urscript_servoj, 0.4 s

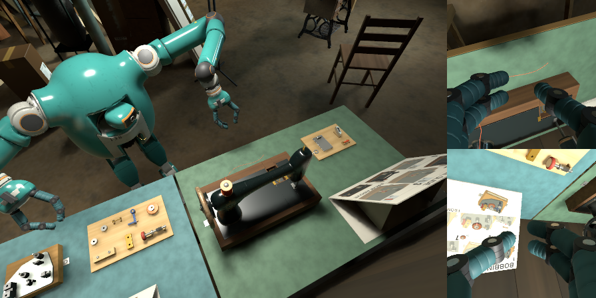R joints 26 73 21 134 79 -87 -51, 428 -312 267, 66 24 -71, -21 97 13, 12, tips 0 -15 145, 12 14 146, -12 14 146. L joints 67 100 -51 133 76 -74 -64, 421 354 162, 41 11 -90, 44 84 31, 26, tips 0 22 145, 12 -21 147, -12 -21 147. Torso joints 470. Base. Camera 925 -73 867, -48 36 -80, 66 75 -6
servoj([0.4615, 1.2801, 0.3644, 2.3410, 1.3827, -1.5247, -0.8971]) # right
rq_move(231) # right
set_thumb([0.000, -0.015, 0.145]) # right
set_index([0.012, 0.014, 0.146]) # right
set_middle([-0.012, 0.014, 0.146]) # right
servoj([1.1719, 1.7414, -0.8953, 2.3210, 1.3323, -1.2970, -1.1087]) # left
rq_move(202) # left
set_thumb([0.000, 0.022, 0.145]) # left
set_index([0.012, -0.021, 0.147]) # left
set_middle([-0.012, -0.021, 0.147]) # left
set_torso([0.470])
set_base([0.000, 0.000, 0.0000])

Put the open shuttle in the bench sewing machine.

servoj([0.4626, 1.2808, 0.3628, 2.3408, 1.3825, -1.5247, -0.8965]) # right
set_index([0.012, 0.014, 0.147]) # right
set_middle([-0.012, 0.014, 0.147]) # right
servoj([1.1716, 1.7415, -0.8954, 2.3204, 1.3324, -1.2962, -1.1094]) # left
set_index([0.012, -0.021, 0.146]) # left
set_middle([-0.012, -0.021, 0.146]) # left
set_base([0.007, 0.046, -0.0229])
